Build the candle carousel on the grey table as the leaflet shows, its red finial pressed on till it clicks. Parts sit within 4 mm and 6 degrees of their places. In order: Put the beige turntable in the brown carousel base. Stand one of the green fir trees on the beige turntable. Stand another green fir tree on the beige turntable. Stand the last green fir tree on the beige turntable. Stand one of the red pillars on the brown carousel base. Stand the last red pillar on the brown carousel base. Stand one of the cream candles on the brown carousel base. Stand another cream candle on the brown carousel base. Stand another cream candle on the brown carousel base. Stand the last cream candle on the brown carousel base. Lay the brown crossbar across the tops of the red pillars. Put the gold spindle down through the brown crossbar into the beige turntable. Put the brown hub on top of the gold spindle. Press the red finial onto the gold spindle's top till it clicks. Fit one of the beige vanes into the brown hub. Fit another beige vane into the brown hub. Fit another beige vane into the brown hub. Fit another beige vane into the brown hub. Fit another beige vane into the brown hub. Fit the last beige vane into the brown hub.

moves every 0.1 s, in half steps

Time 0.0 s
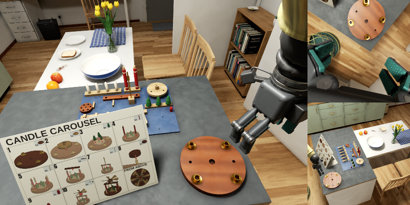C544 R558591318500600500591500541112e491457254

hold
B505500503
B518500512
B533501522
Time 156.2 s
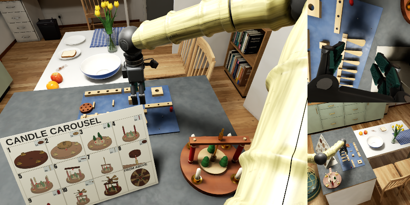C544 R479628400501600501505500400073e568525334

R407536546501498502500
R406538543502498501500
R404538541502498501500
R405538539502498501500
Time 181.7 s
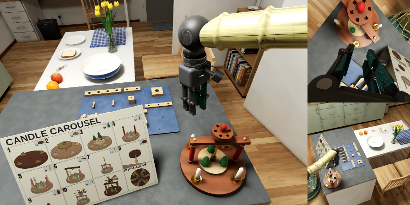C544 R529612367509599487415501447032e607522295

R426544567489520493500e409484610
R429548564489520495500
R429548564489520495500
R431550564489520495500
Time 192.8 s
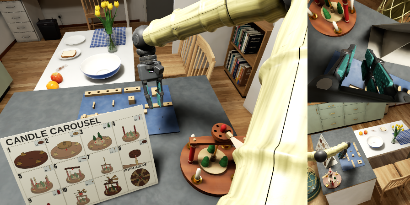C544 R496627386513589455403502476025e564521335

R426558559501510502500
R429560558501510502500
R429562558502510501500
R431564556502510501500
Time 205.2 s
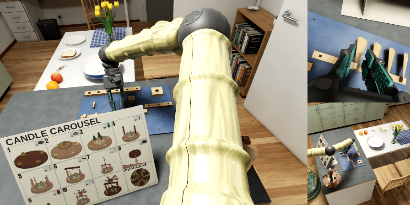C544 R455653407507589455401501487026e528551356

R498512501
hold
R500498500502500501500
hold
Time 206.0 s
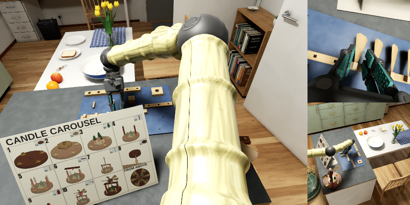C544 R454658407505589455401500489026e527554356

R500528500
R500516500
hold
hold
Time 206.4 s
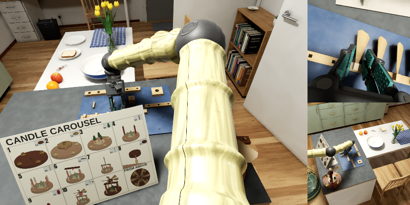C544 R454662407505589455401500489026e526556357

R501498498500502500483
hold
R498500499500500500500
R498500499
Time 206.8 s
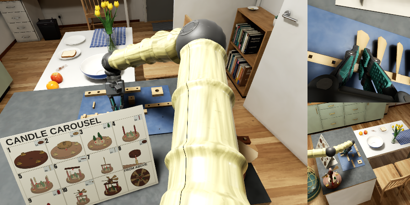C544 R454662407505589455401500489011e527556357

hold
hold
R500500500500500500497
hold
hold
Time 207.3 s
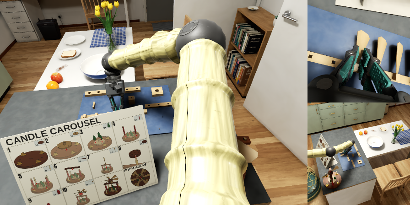C544 R454662407505589455401500489011e527556357

R500480500
R502456501
R509430496
R523416492500504500500
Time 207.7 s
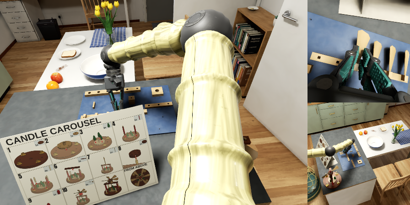C544 R456651407505589455401500490011e529551356

R544412489500508500500
R562418483498510499500
R575422476498512499500
R580430472498512499500
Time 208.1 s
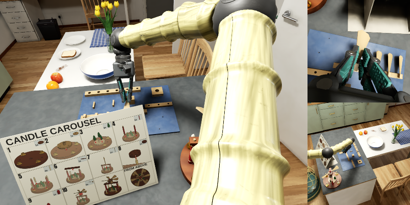C544 R470633402501589455400500498011e544538349

R583434468498514499500
R582438466498514499500
R585442461498514499500
R586446457496514501500
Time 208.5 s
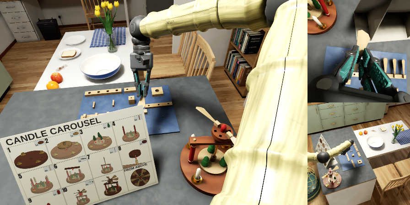C544 R488620394496589455400500508011e564529338

R587448453496516501500
R584450450498516499500
R581454445498516499500e590488427
R582456441496516499500e589496422
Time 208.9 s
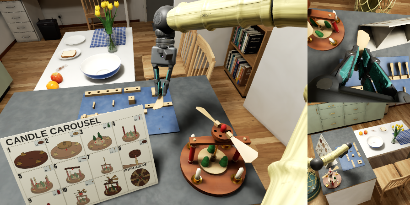C544 R507609383490589455402500521011e584524323

R581458437496516499500
R578462432498516499500
R575466427498516499500
R572470424496516499500
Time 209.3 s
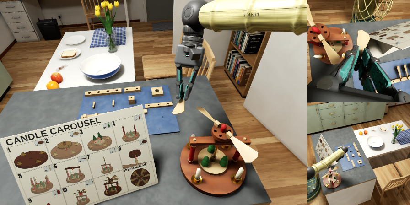C544 R524601367484588456405500533011e603525303

R571476421496516499500
R570482417498516501500
R566490414498516501500e575562396
R560502413496516499500e568576398
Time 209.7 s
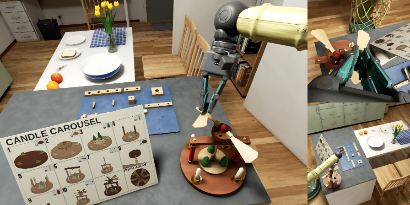C544 R539598349478588458410499544011e620535280

R552520423496514499500
R538536436498510499500
R523542459498506499500
R509536482
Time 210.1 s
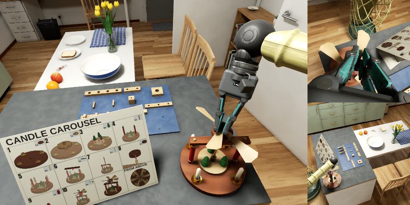C544 R546606337475587459414499551011e629550263

R501522496
hold
hold
hold
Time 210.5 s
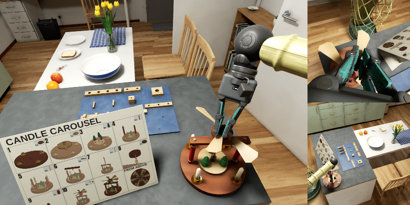C544 R546608337475587458414500551011e629551263

hold
R497500497503500497500
R495502495505498495500
R496504493
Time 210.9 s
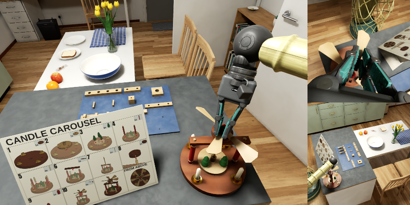C544 R546608336477589460413500550011e630551263

R499506498502500499500
R500508500
R500510500
R498510499
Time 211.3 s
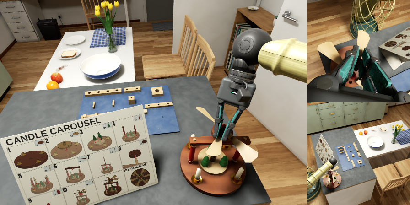C544 R546610336477589461413500550011e630552262

R498508499
R498508499
R498510499
R498510499
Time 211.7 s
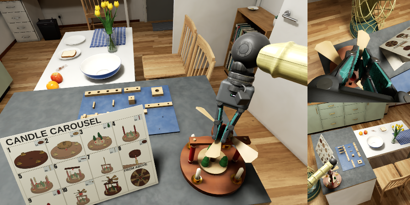C544 R546612336478589460413500550011e630552262

R499510502498500501500
R499510502
R499508502
R498504499
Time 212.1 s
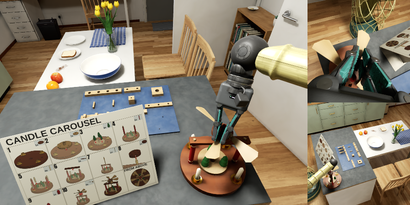C544 R546615337477588459413500550011e630552263

hold
hold
hold
R500500500
R500500500500500500509
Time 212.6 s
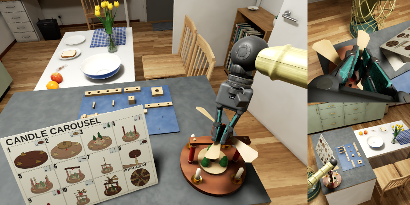C544 R546615337477588460413500550011e630552263

hold
hold
hold
hold
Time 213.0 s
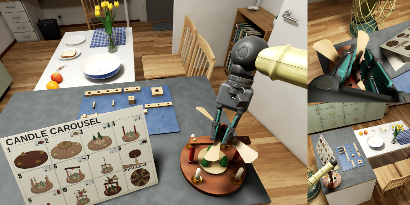C544 R546615337477588459413500550020e630552263

hold
R498474499
R495450503500498500500
R480442522500496500500
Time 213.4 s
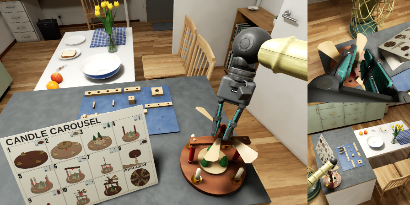C544 R546609337477588459413500550020e629551263

R463450544498492499506
R445468566498488499500
R433492580500486500500
R425508581502486501500e429438610
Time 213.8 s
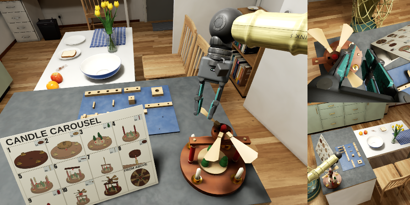C544 R533603353481588457409501541026e619534281

R426518577502486501500e426456607
R424526575502486501500e423466604
R423530573502486501500e420476599
R418534567502486501500e419486594
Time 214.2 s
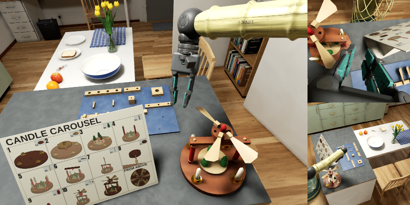C544 R517608369486588455405501530026e602526304

R417536565502486501500e418496590
R418540561502486501500
R416542558502486501500
R415544554504486501500
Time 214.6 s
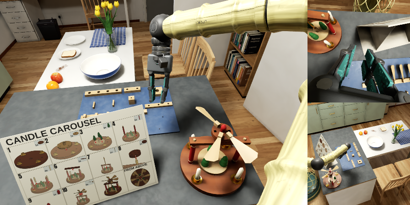C544 R501616381491588454402501521026e583526324

R414544552504486501500
R413546547502486501500
R412548543502486501500
R408552542502486501500
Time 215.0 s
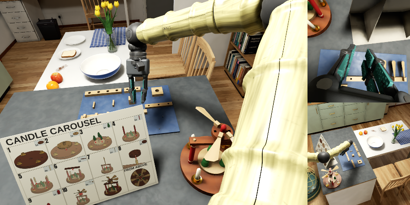C544 R479627393497588453400500508026e563530339

R409552538502488501500
R412552535502488501500
R411554532504486501500
R412556528504486499500
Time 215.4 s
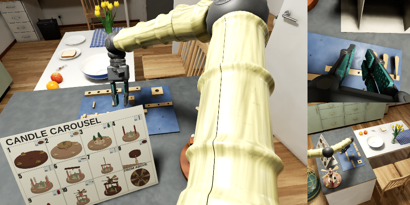C544 R459639401501589454400500498026e541539350

R413558524502488499500
R420558520502490501500
R434556516502492501500
R456546511502494501500
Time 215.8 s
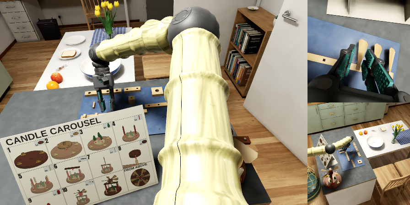C544 R444650405505589454400501491026e522549357

R476534506502496501500
R491518502
R499504502
R502500501
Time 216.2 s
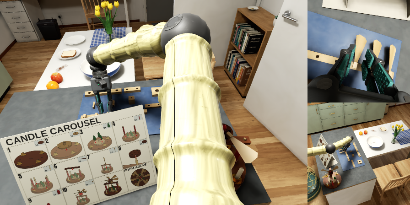C544 R441654406506589455401501489026e518553357

hold
hold
hold
R500518500
R498534499
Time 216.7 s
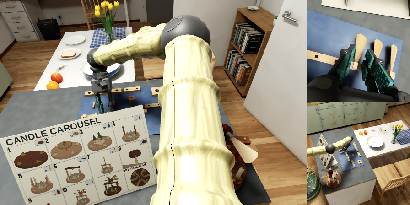C544 R441657406505589455401501489026e518554358

R499536498
R500528500
R501514498
hold
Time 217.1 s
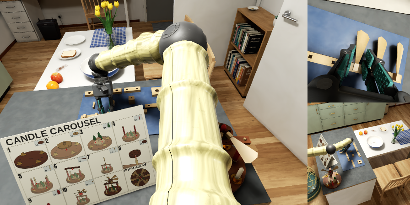C544 R441662405505589455401501489026e517558358

hold
R500500500500500500483
hold
hold
